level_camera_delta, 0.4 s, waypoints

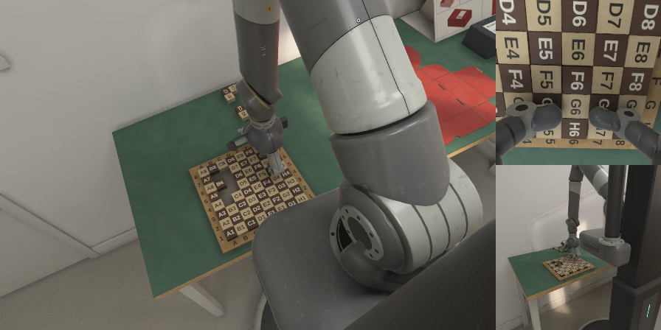R -31 746 506, 0 100 2, -40 -2 91, 26, tips 0 -28 158, 30 127 155, 0 21 160, -30 126 156. Base. Camera 775, -10 83 55, 99 12 0

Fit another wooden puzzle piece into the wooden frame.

R489473525500483500522t500492500i500499501m500513500r500499501 B500500500
